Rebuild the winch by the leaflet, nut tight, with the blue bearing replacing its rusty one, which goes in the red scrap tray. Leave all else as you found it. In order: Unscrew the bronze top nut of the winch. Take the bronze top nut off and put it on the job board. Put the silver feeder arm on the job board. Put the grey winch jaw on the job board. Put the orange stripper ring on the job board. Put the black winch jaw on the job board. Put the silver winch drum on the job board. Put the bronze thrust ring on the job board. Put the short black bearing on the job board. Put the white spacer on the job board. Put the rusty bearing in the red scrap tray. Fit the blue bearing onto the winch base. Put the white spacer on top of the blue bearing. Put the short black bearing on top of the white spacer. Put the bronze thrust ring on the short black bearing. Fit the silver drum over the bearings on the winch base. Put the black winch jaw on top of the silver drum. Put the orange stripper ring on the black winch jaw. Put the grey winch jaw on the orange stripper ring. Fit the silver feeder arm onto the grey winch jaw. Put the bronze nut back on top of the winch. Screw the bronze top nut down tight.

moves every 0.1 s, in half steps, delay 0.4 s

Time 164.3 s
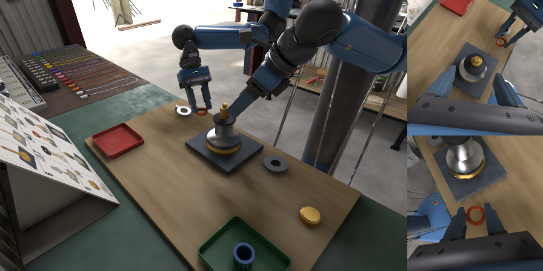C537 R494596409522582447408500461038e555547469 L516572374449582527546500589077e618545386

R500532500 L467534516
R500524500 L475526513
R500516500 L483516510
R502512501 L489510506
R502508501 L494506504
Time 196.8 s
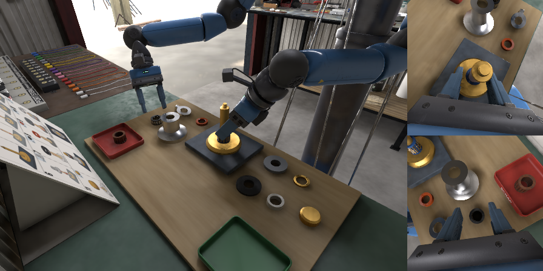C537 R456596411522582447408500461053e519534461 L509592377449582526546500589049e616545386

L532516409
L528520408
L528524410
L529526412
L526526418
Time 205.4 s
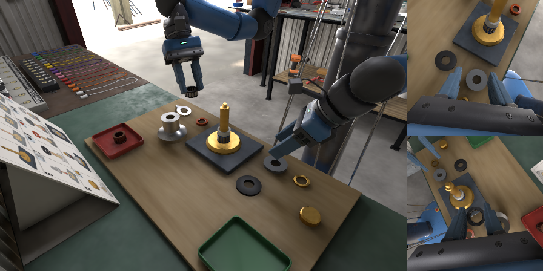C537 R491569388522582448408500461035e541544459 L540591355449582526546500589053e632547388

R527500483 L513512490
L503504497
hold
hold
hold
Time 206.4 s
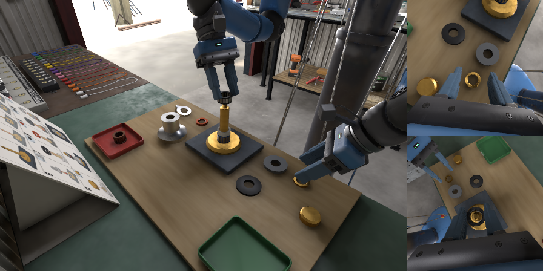C537 R509567375522582447408500461035e550545458 L551599345449582526546500589053e635548389

hold
R501514503 L500508500
R501528503 L498516499
R502530501 L497518501
R500528500 L499516502
R500540500 L499516502
R499552502 L500512500
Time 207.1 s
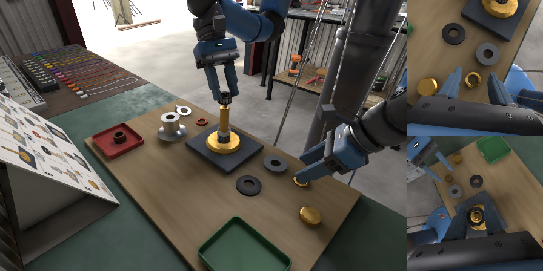C537 R510569375523582447408500461035e551546459 L551600345449582526546500589053e634548389

R501552503 L500508500
R502546501 L500506500
R500534500 L500506500
R500524500 L500504500
R500514500 L500502500
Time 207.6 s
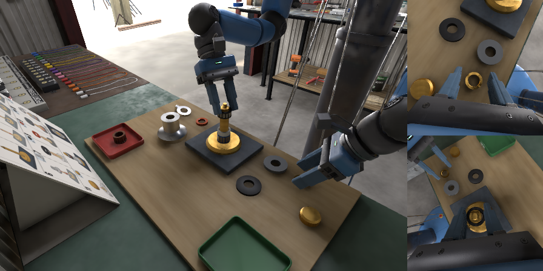C537 R509581375523582447408500461035e553546461 L550604345449582526546500589053e634548389

R500510500 L500502500
hold
hold
R502502501500500500514 L502500501500500500473
hold
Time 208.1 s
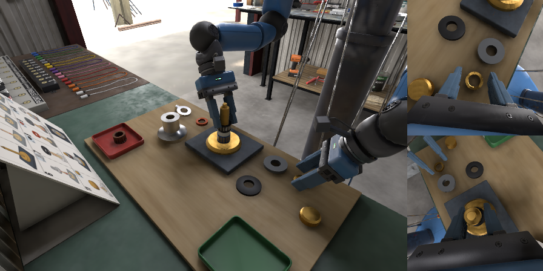C537 R510588375522582447408500461035e554546462 L550605345449582526546500589053e634548389

L500500500
hold
R500500500
hold
R499498502500500500523 L500496500
R496492509 L500480500
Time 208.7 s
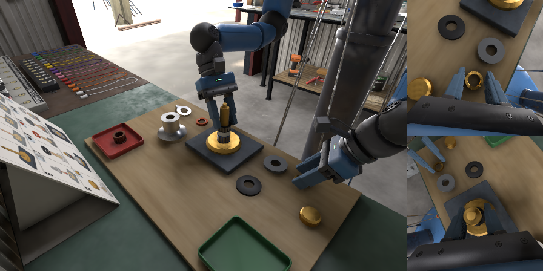C537 R510589375522582447408500461043e554546462 L551606345449582526546500589035e634548389

R493484517 L499458502
R489476526 L492434508
R485472535 L482416516
R477472538 L467412527
R467476538 L453420534
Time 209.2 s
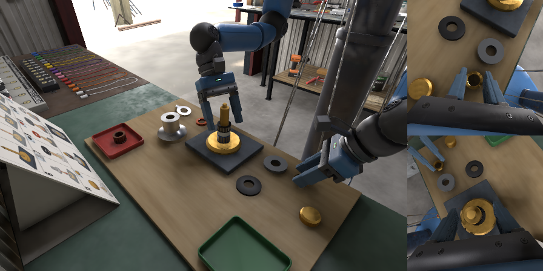C537 R509588376522582447408500461072e554546462 L550604345449582526545500589034e634548389

R450482531 L441432542
R438490524 L434442548
R431498519 L430452553
R430504516 L426458556
R429506513 L426466557
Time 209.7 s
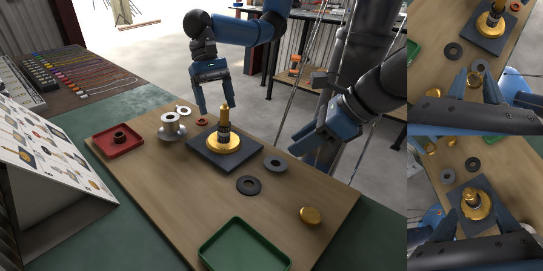C537 R504581385522582447408500461072e554547464 L544583351449582525545501589034e633547388

R430508512 L425472559
R434510511 L425480559
R443510511 L426488556
R457510508 L440494544
R473508506 L461498531
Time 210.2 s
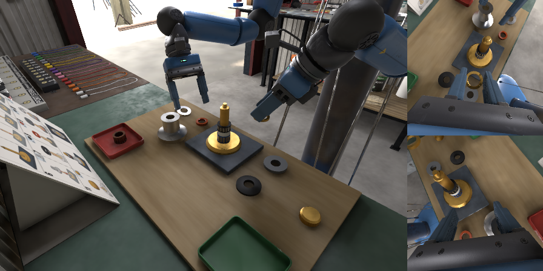C537 R485581390523582447408500461072e542544459 L524571365449582526546500589034e622546385

R487504505 L480500516
hold
hold
hold
R501510498 L503516499
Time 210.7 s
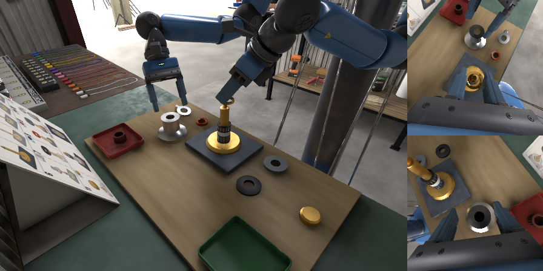C537 R472584393523582447408500461072e531540457 L507568379449582526546500589034e610543385

R499524497 L503530499
R499532497 L503534499
R499534497 L503532499
R501530498 L502538501
R500522500 L502546501
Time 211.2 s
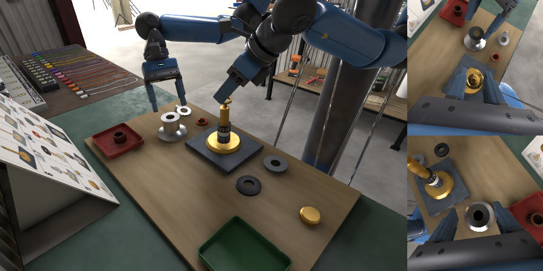C537 R471585393522582447408500461072e531540457 L506569379449582526546500589034e610543385

R500516500 L500540500
R500512500 L500528500
R502508501 L502518501
R500506500 L502512501
hold
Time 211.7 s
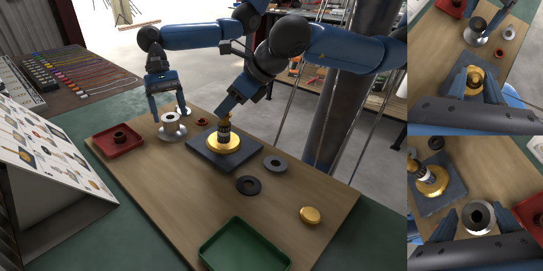C537 R471593392522582447408500461072e530539457 L507580379449582526546500589034e612544386

hold
R502498501500500500473 L500500500500500500515
hold
hold
hold
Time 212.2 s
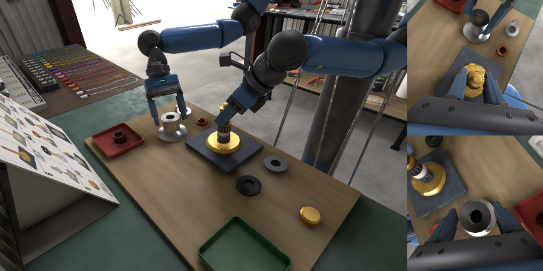C537 R471595392522582447408500461072e530539456 L507585379449582526546500589034e613544386

hold
R500500500
R500496500 L503498499500500500527
R500480500 L511490494
R500456500 L523480488
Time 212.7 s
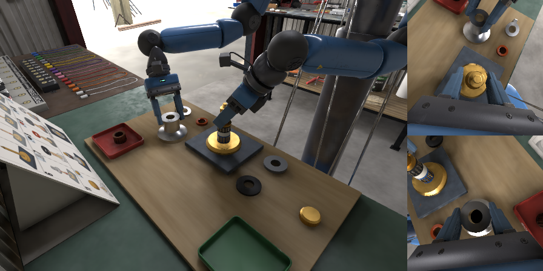C537 R471595392522582447408500461055e530539456 L507585379449582526546500589049e613544386

R506426496 L536470483
R516404494 L543468475
R531400489 L541480461
R545408482 L530496445
R557420474 L519518434
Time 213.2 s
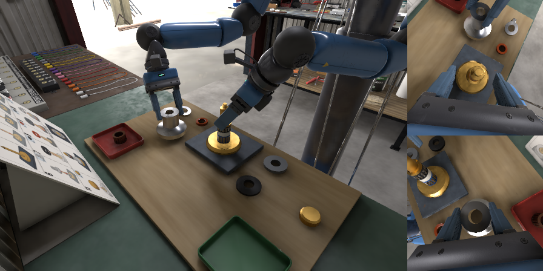C537 R471589392522582447408500461054e531540457 L510582377449582526546500589076e615544386

R566428467 L510534426
R577442463 L503544425
R586454461 L503548427500500500500
R591468460 L502550434
R587480463 L503550441
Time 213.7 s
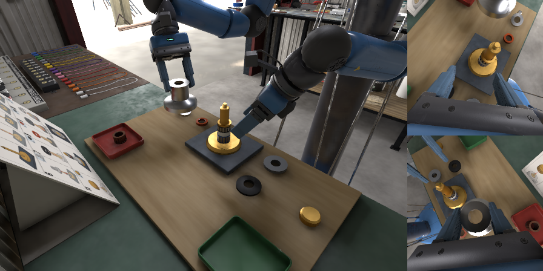C537 R484563387522582447408500461054e536541456 L518582361449582526546500589076e618545383

R572494470 L505542458
R550504480 L504532476
R525504491 L500516489
hold
hold
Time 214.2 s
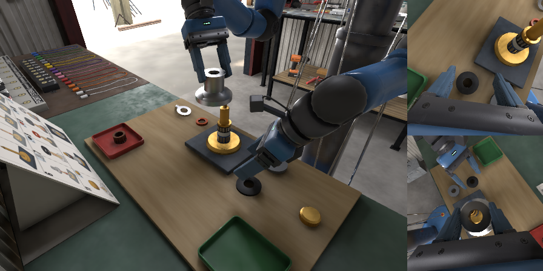C537 R506556376522582447408500461054e546544455 L519596344449582527546499589076e613542375

hold
hold
hold
R502514501 L500504500
R501528503 L500508500
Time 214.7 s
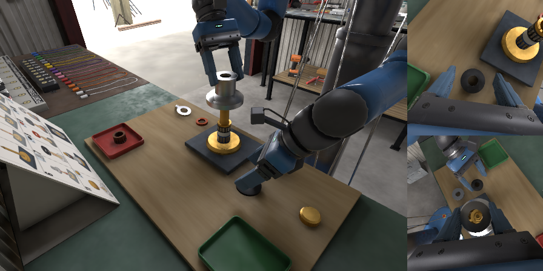C537 R509557375522582447408500461054e548545456 L519598343449582526546500589076e613542374

R501530503 L500512500
R499528502 L500514500
R499538502 L500516500
R501550503 L500514500
R502548501 L502512501
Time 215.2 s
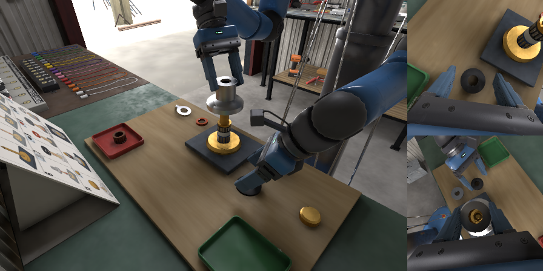C537 R510562375522582447408500461054e549545457 L518600343449582526546500589076e613542374

R500538500 L502508501
R499534502 L502508501
R501534503 L500506500
R501538503 L500506500
R502540501 L500504500
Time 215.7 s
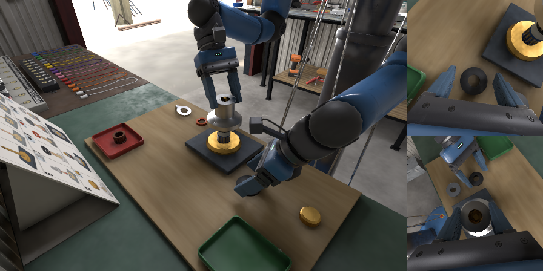C537 R509575375522582447408500461054e552546460 L519604343449582526546500589076e612542374

R502534501 L500504500
R499522502
R499512502 L501502503
R500508500 L501502503
hold
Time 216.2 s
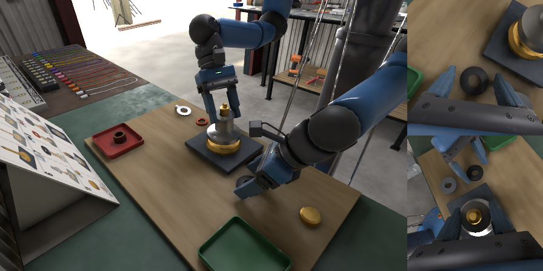C537 R510585375522582447408500461054e553546461 L518605342449582526546500589076e612542374

hold
hold
R502502501500500500515 L501500498500500500473
R502502501500500500514
hold
hold
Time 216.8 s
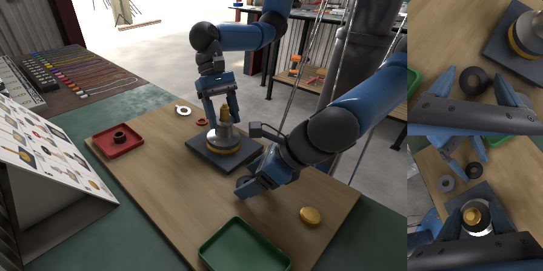C537 R509588375522582447408500461054e554546461 L518606343449582526546500589076e612542374

hold
hold
hold
hold
R498494506 L499488502
R494486515 L499470502
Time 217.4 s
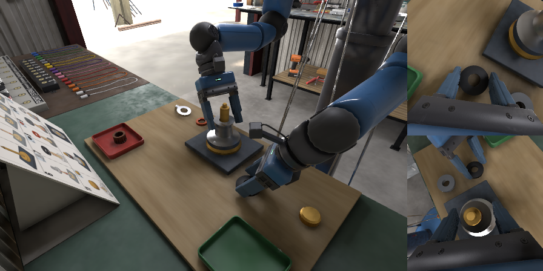C537 R510588375522582447408500461068e554546462 L519606342449582526546500589057e612542374

R489478526 L500446504
R487472536 L499422508
R483472545 L495410517
R477482555 L489410530
R472498560500500500488 L485416546
R470518561 L479424559
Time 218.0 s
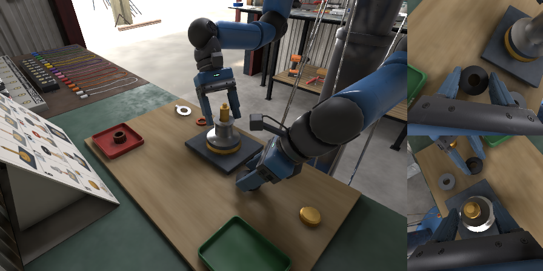C537 R508585379522582447408500461068e554547463 L518597343449582526546500589057e613542375

R470534561 L476434568
R471544559 L472446575
R473546554502500501500 L471460583
R477548549 L471476588
R482544538 L473490578
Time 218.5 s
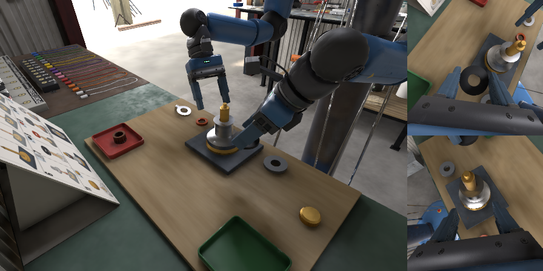C537 R501584395522582447408500461068e556547467 L515575354449582526545500589057e612543379

R489534526 L479502559
R492520514 L488506534
R498508506 L496504514
hold
hold
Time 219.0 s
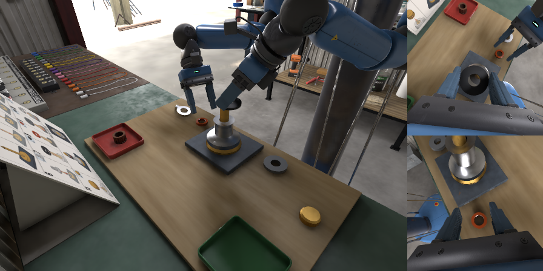C537 R494597408523582447408500461056e555547469 L507567376449582526546500589057e610543384

R501508498 L503512497
R501516498 L503526497
R501520498 L503530499
R498520499 L503528499
R500518500 L501530498
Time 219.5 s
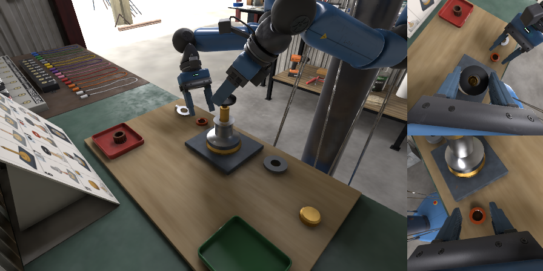C537 R494598409522582447408500461056e555547469 L506568379449582526546500589057e610543385

R500514500 L500534500
R500510500 L502530501
R500508500 L502522501
R500506500 L500516500
R500504500 L500510500
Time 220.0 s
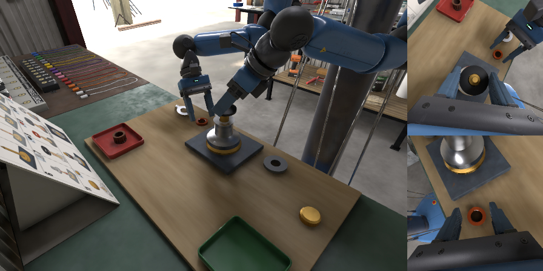C537 R494603408522582447408500461056e555547468 L506576379449582526546500589057e612543385

L500504500
hold
hold
R502500501500500500473 L500500500500500500516
hold
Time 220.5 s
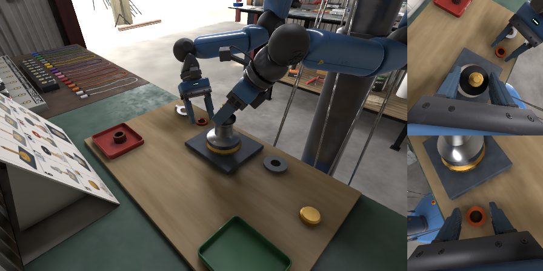C537 R494606408522582447408500461056e554547468 L506582379449582526546500589057e613544386

hold
hold
hold
hold
R500496500 L503496499500500500504
R500480500 L511490494
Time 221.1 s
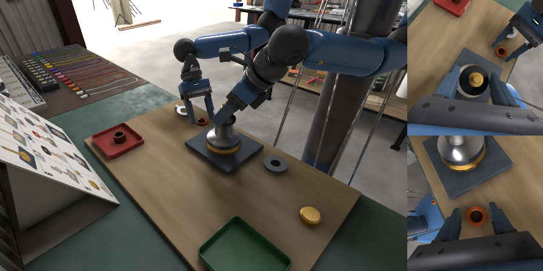C537 R494606408522582447408500461052e555547468 L506582379449582526546500589068e613544386

R501460498 L522482490
R502436494 L533474484
R507416490 L542468479
R511410479 L551480472
R516412468 L558498466
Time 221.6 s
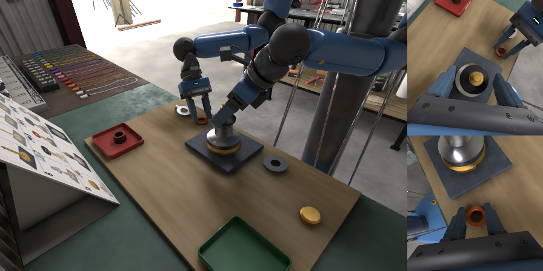C537 R494604408522582447408500461038e555547468 L507581378449582526546500589077e613544386

R521418455 L559520464
R527428442 L558538461
R531440433 L552552464
R534450425 L549558466
R536466420 L546560469
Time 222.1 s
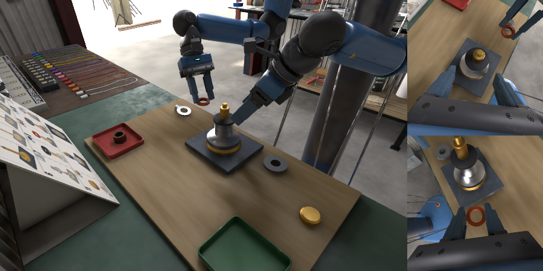C537 R496583404522582447408500461038e555547468 L520576371449582526546500589077e622546386

R537482422 L540558473
R531496437 L528546481
R521506457 L517532490
R509506480 L508518497
hold
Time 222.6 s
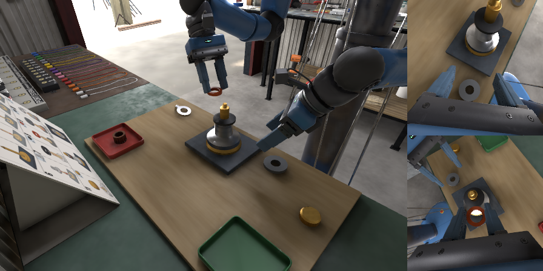C537 R506567383522582448408500461038e551546460 L535592361449582527546500589077e632547389

hold
L500498500
R502502501 L500500500
R502516501 L500512500
R501530503 L500522500
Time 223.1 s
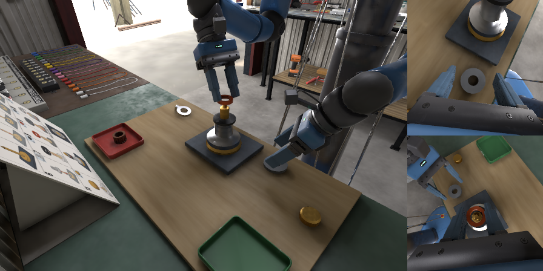C537 R509568375522582447408500461038e551545458 L538598359449582527546500589077e633548390

R499532502 L500526500
R499530502 L500524500
R499530502 L500520500
R500528500 L500514500
R500520500 L500510500
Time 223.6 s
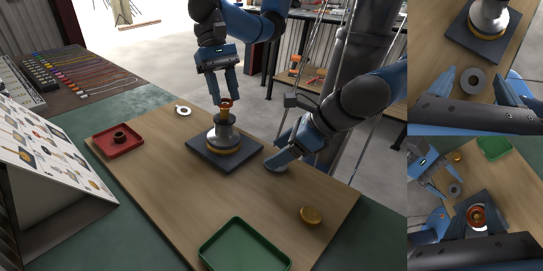C537 R510571375522582447408500461038e552546459 L538600359449582526546500589077e633548390

R502512501 L502508501
hold
R500500500
R500500500500500500514 L500500500500500500473
hold
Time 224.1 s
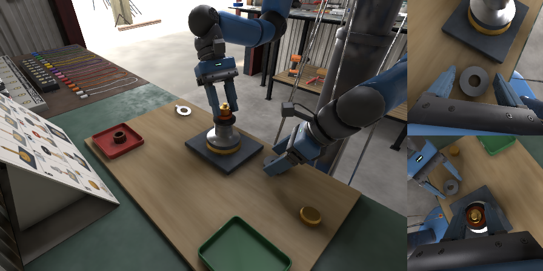C537 R509579375522582447408500461038e553546461 L538605359449582526546500589077e633547389

hold
hold
hold
hold
R499496502500500500514 L500496500
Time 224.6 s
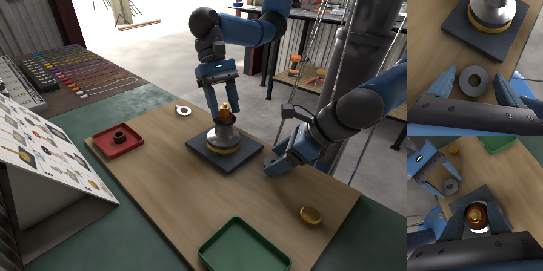C537 R510580375522582447408500461052e553546461 L538606359449582526546500589076e633547389

R494486515 L500480500500500500491
R487476531 L499460502
R479470550502498501500 L496434505
R471470564504492502500 L491414507
R459490576507486503500 L479408513
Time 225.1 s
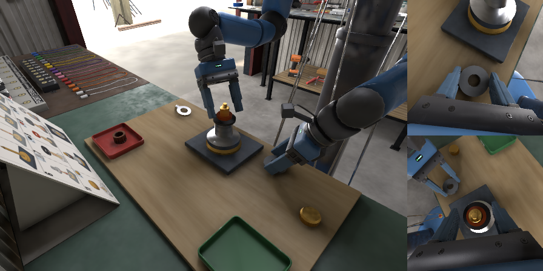C537 R509578377522582447408500461066e553546461 L538604359449582526546500589058e633548389

R447516584511482505500 L467412521
R442534584512478507500 L455420529
R442544584514474508500 L444428535
R446550581514474508500 L435440540
R447552579514474508500 L429452544
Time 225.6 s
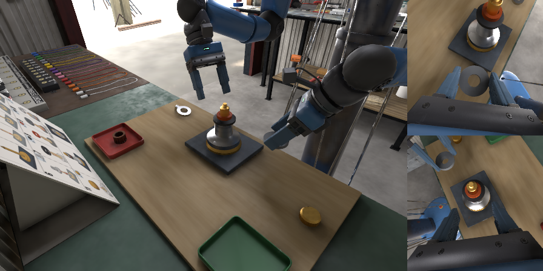C537 R500575395525585453412500453066e550546463 L534582362449582526546500589058e631547388

R448558576513476510500 L426468547
R451560568511480509500 L426482547
R465554552508486508500 L441494538
R476540536505492504500 L459504526
R490522518503496503500 L479504513
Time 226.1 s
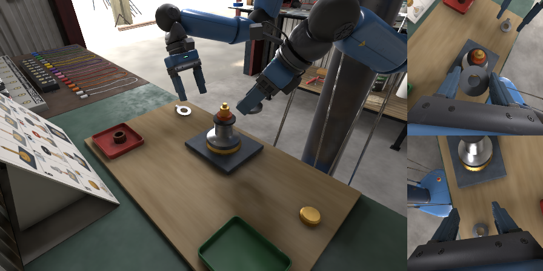C537 R485588416527591469425500434066e543544463 L516568373449582526546500589058e616545385

R498506506
hold
hold
R501510498500496500500 L501512498
R501520498500490500500 L501524498
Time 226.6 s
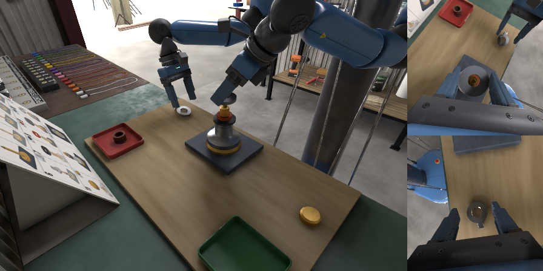C537 R479598425526593475430500428066e540544464 L506568379449582526546500589058e609543385

R501520498500488500500 L500526500
R501516498500488500500 L502522501
R500512500500490500500 L502520501
R502510501500492500500 L503520499
R502510501500494500500 L500516500
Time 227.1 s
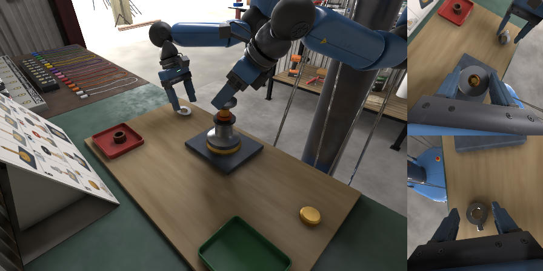C537 R479600424527593476434500425066e539544464 L506571379449582526546500589058e610543385

R502510501500494500500 L500512500
R500508500500496500500 L500508500
R500506500500498500500 L500508500
R500504500500498500500
hold
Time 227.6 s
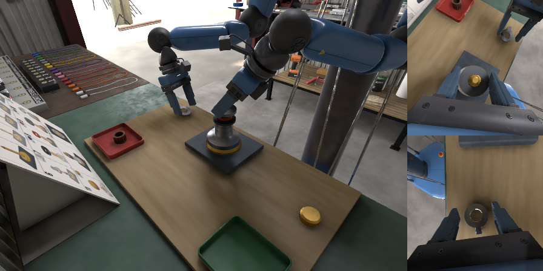C537 R479604424529593479441500420066e538543463 L506577379449582526546500589058e612543385

hold
R500498500500500500473 L500500500500500500515
hold
hold
hold
hold
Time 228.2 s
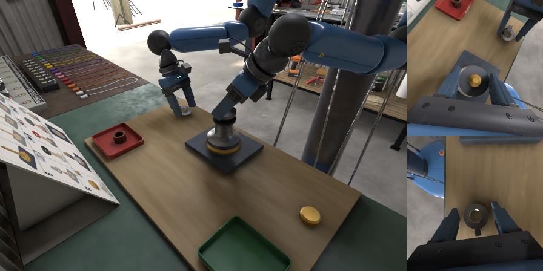C537 R479605424530593479442500419066e537543463 L506578379449582526546500589058e612543385

hold
R502496501 L504496500
R500480500498502504500 L517486492
R502458496495502507500 L531474483
R505432489491504511500 L547468470497498497500
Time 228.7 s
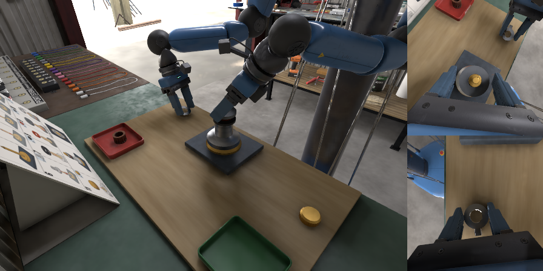C537 R479605424530593479442500419049e537543463 L506578379449582526546500589073e612543385

R509414478489504515500 L557472457495496491484
R518410462487506516500 L562492435493494486500
R527418446483506514500 L561514417491494481500
R536430435483506508500 L559528408489492476500
R542438427486506503500 L555536406488490471500
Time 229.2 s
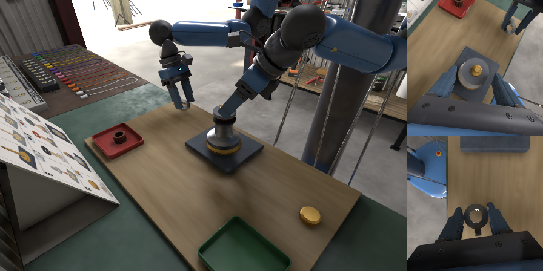C537 R479596423524594475440494420049e541544464 L512573375450583525545500589073e615545385

R547448420490506493500 L553542405487488469500
R551456420492506483500 L553544407487488469500
R557462418496508474500 L553546407487488469500
R559468417498508469500 L554550410487490469500
R559476417501506468500 L549554414490490472500
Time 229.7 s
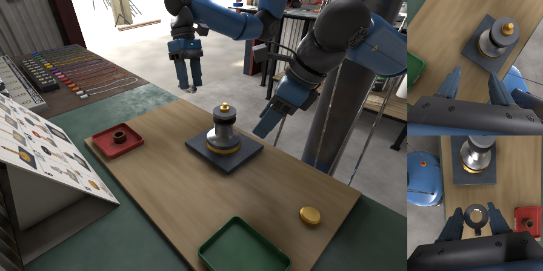C537 R489574406512591461437477426049e548546463 L530578351467593514538500592057e616544380

R556486419503504468500 L546554422492492477500
R545494434501504477500 L537548439494494482500
R532498455500504485500 L525538461494496489500
R518500477 L512520481
L504504495
